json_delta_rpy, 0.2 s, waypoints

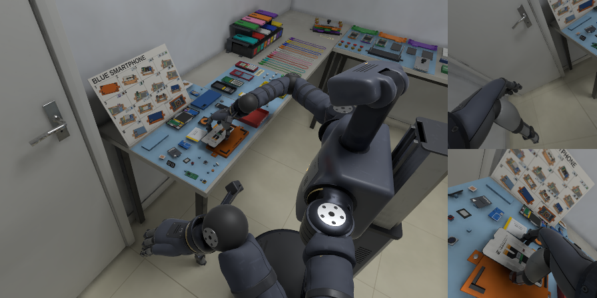R 508 -188 44, 3 0 -100, 98 -19 3, 70, tips 15 5 124, 24 90 125, 6 90 125, -10 43 56, -22 42 51. L 364 405 219, 0 0 -100, -100 0 0, 96, tips 15 12 123, 21 -106 124, 4 -106 125, -13 -107 122, -28 -104 102. Base. Camera 203 635 800, 23 -68 -69, -93 -37 7

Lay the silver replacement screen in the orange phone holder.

{"right": {"position": {"x": -30.0, "y": -17.9, "z": -4.6}, "rotation": {"roll": 0.2, "pitch": 0.8, "yaw": -1.0}, "grip": 0.57, "thumb": {"thumb_x": -0.2, "thumb_y": 11.9, "thumb_z": -0.1}, "index": {"index_x": -0.3, "index_y": -6.3, "index_z": 0.2}, "middle": {"middle_x": -0.1, "middle_y": -6.4, "middle_z": -0.4}, "ring": {"ring_x": -0.2, "ring_y": 0.3, "ring_z": -0.2}, "little": {"little_x": 0.4, "little_y": 0.0, "little_z": 0.0}}, "left": {"position": {"x": 0.3, "y": 0.4, "z": -0.1}}}
